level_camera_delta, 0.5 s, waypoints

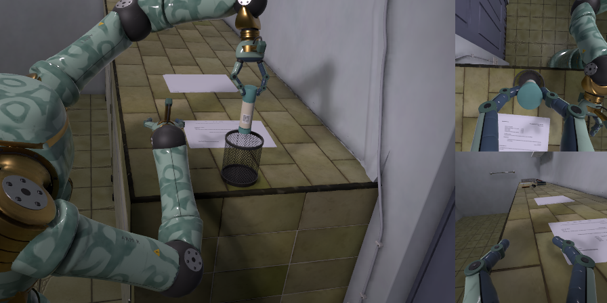R -95 447 922, -16 21 96, 99 0 17, 49, tips 0 -30 96, 0 30 97. L 80 321 833, 11 93 -36, -97 2 -24, 19, tips 0 14 95, 0 -16 96. Camera 527, 5 48 87, 99 -11 0

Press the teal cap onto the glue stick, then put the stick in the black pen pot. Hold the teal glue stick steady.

R500500500t500500500i500500500 L502519502500500500485t500474484i500538470
